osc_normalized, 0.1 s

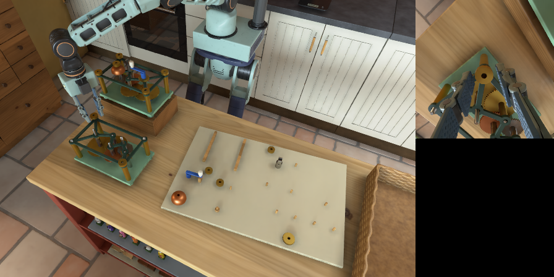R 643 -228 961, 0 1 -100, -91 42 0, 38. Base. Camera 1120 446 1703, -58 -26 -77, -43 90 1

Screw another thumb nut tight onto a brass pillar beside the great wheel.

[0.000, 0.000, 0.000, 0.000, 0.000, 0.344, 0.45, 0.000, 0.000, 0.000]
